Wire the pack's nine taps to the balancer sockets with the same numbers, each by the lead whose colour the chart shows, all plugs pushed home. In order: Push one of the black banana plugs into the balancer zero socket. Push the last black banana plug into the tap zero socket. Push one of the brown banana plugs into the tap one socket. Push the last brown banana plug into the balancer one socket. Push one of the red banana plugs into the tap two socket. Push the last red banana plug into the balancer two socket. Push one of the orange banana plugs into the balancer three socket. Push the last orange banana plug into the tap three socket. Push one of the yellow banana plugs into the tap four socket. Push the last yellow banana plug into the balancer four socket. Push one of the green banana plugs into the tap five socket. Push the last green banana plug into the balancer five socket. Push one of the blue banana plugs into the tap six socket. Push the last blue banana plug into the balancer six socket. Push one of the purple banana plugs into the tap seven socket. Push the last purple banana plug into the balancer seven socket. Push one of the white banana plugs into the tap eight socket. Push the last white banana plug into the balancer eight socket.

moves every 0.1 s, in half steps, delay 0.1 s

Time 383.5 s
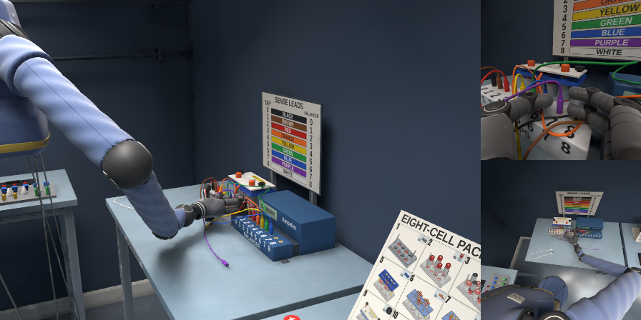C515 R493654691563506577577501437024t500475659i515522660m485522659e431579543

Rm500502501
Rt500501500m500501501
R495500498m500500501
R492502494t500502500
R485504486m500499500e498496494
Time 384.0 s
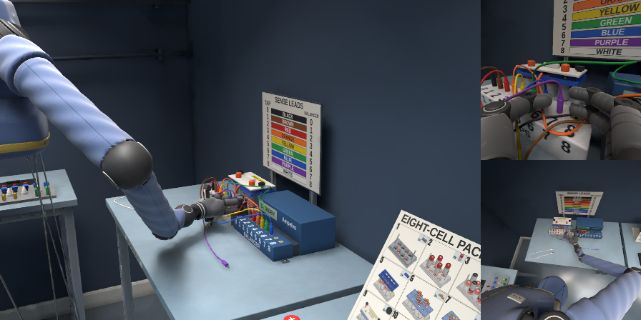C515 R492655691563506577578501437026t500475658i515522660m485525661e430579542

R477502476t500502500m500498500
R467500467
R457500464m500497499
R449488463
R444472463500500500500m500498499e484476461
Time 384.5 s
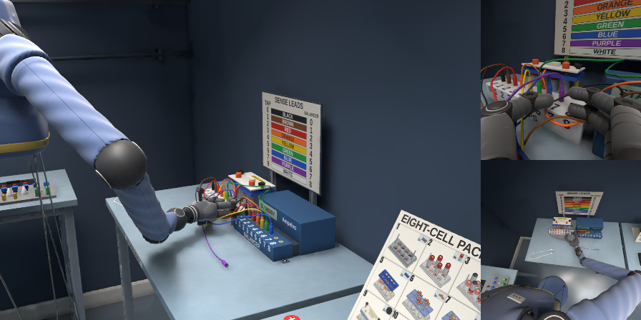C515 R485655684563506578578500437023t500477659i515522660m485523661e428577538

R452456454485500499500
R464446441464498500500
R475442430448494502500
R483446428439488503500
R491452429436486504500
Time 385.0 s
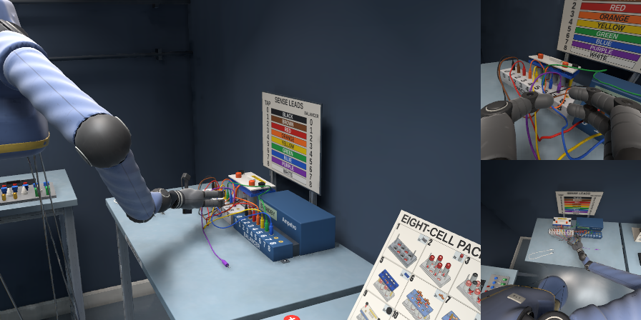C515 R475643667561531573579481442022t500477659i515522660m485521660e422552516

R498460430438484505500
R502468435441480506500
R503474437443480508500
R507476438446480511500
R509478437449478512500e499444490
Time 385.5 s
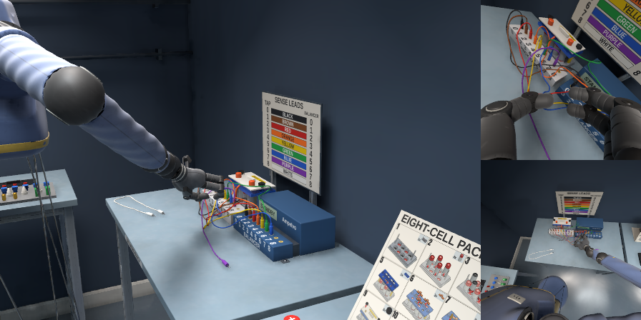C515 R476637650548567557587462470022t500477659i515522660m485521660e415529504

R511480436449476512500
R513482429448474514500
R517486422445470518500
R519490417444466520500
R526496406441462525500
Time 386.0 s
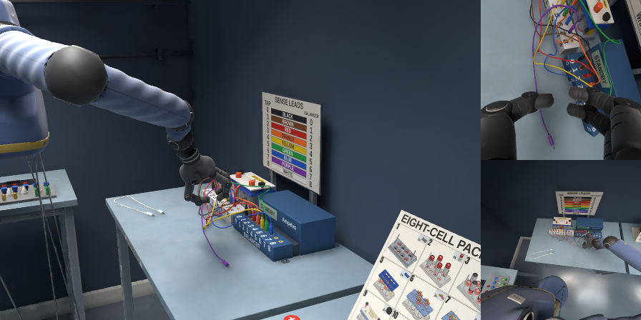C515 R478635633530589535594466505022t500477659i515522660m485521660e418522505

R529506390439458530500e571488562
R532520382445462530500e563492556
R531536385460472525500e542496540
R523556398474484516500e520508520
R518570419
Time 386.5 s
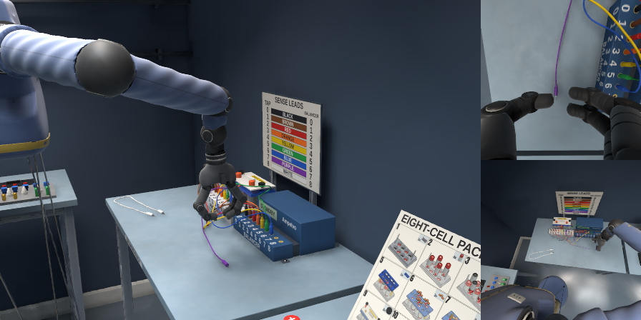C515 R485641603503600501590496543022t500477659i515522660m485521660e429519515

R512580445494498502500
R506580468
R502560489
R499528498
hold
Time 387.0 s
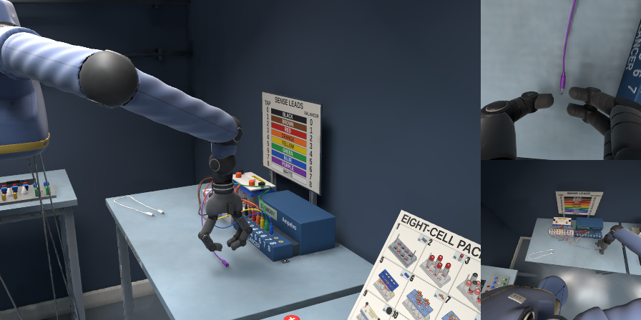C515 R488660593501600497590500544022t500477659i515522660m485521660e431525517

hold
hold
hold
R495510517499502498500
R492524532
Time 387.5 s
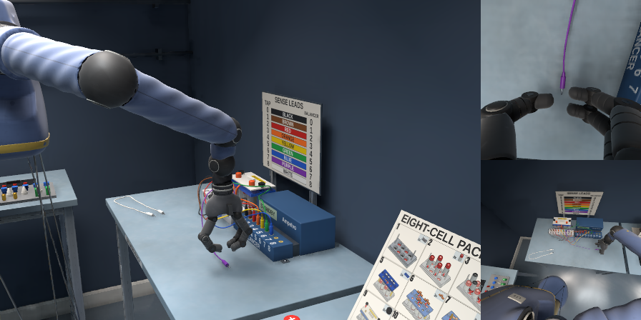C515 R488660593502600497590500544022t500477659i515522660m485521660e430525517

R491536535498502501500
R492538526
R493540515500502500500e516516522
R494536506
R496526499
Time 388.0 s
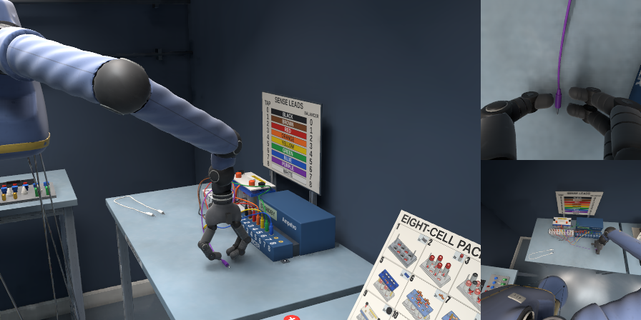C515 R487670599501600497591500543022t500477659i515522660m485521660e435529523

R496518501
hold
hold
hold
R498496501t500504500i500496501m500495500
R498492501
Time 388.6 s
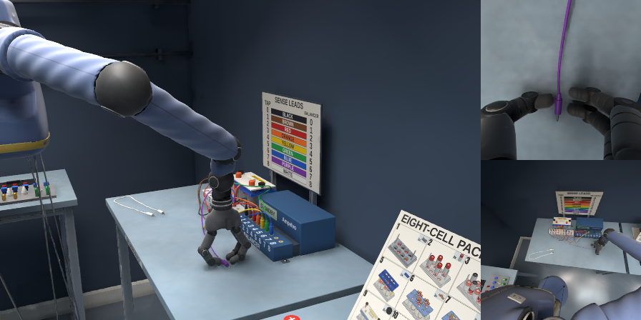C515 R487674599502600497591500542021t500477658i515521659m485521660e436531524

Rt500504500i500496500m500495500
Rt500504500i500495500m500495500
Ri500495500m500495500
Rt500503500i500495500m500495500
Rt500504500i500495500m500495500
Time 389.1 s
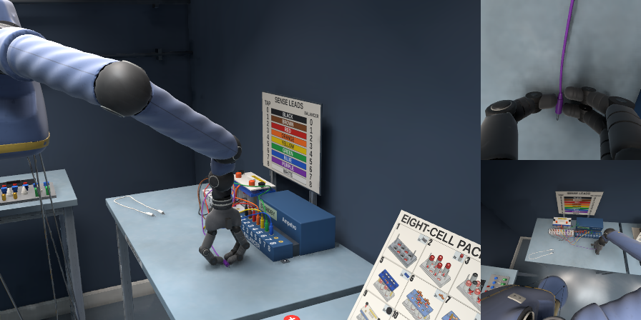C515 R487673599502600497591500543008t500483659i515514660m485513660e436530524

Rt500504500i500495500m500495500
Rt500499500i500495500m500501500
Rt500503498i500497498m500497498
Rt500504498i500497498m500496498
hold
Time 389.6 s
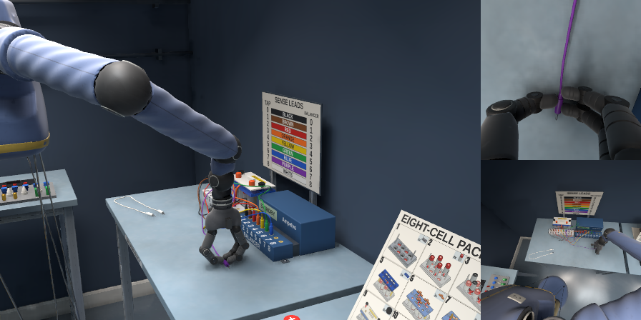C515 R487673599502600497590500543003t500484659i515509660m485511660e436530524

R496496501t500504498
hold
R498486501t500505497i500497498m500495498
R498460501t500506497
R498432501
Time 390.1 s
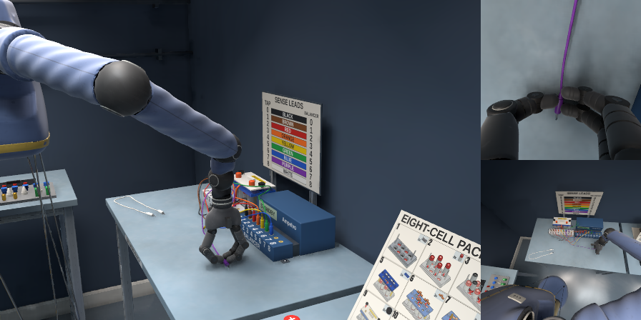C515 R487672599502600497590500543003t500485659i515509660m485510661e436530523

R497412499i500496498m500494497
R502408499505504496500t500507496i500495497
R511420502521516486500e444464439
R518442502539530480500t500508495i500494497m500493496
R519464500553538475500
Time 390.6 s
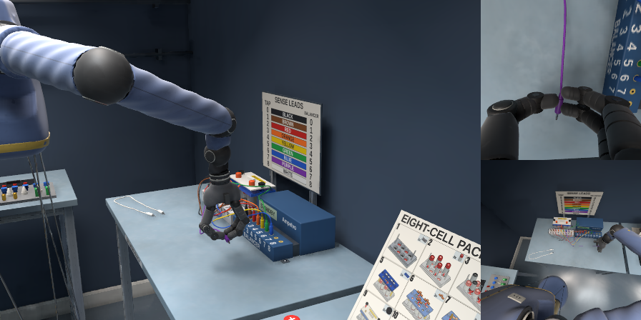C515 R489651600509599506593490535002t500485659i515509660m485511661e428523514

R519478500559540475500
R520486501562538478500t500509495i500493497m500491496
R521488505565534479500
R522492507564530483500t500511494i500493496m500491495
R524494506565528485500
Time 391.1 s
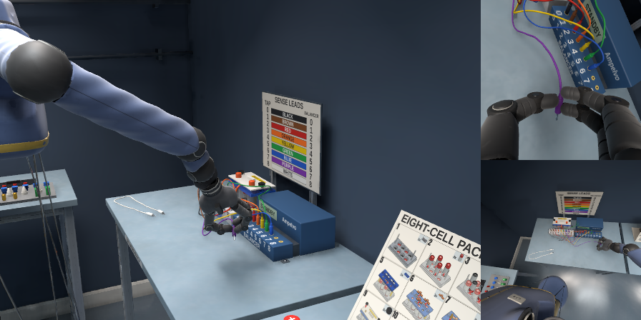C515 R496647602536579549593465487002t500485659i515509660m485510661e401518494

R527496505566526487500t500512493i500492495m500490494
R528498507567522491500
R531498510568520493500
R539500514568516495500t500513492i500490494m500488493
R544502516568514495500e569586556
